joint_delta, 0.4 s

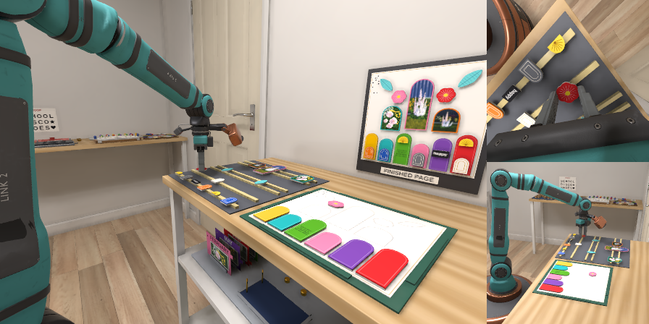R joints 6 1 111 0 67 58, 641 -59 35, 0 0 -100, 90 44 0, 38. Base. Camera -111 -457 249, 93 29 -23, 30 -95 1

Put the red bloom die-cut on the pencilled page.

R598481508500512402495 B500500500
